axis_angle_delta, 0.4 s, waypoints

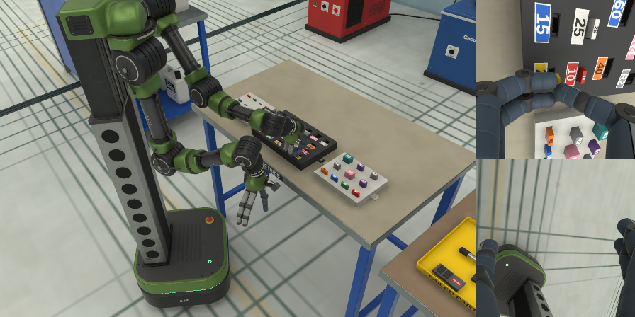R 378 -446 77, -14 -44 -89, -57 -70 43, 126, tips 0 -75 146, 12 74 147, -12 74 147. L 582 -131 60, 24 17 -96, 80 53 29, 0, tips 0 7 129, 12 -7 130, -12 -7 130. Base. Camera 344 -1299 1080, 0 75 -66, 100 -6 -7

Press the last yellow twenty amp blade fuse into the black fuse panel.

right position: 0.0 0.0 0.0; index: 0.0 0.0 0.0; middle: 0.0 0.0 0.0
left position: 0.0 -0.1 -0.7; rotation: -0.75 0.66 -0.02 1.8; thumb: 0.0 -0.2 -0.1; index: 0.0 0.2 -0.1; middle: 0.0 0.1 0.0
base: 0.0 0.0 0.0
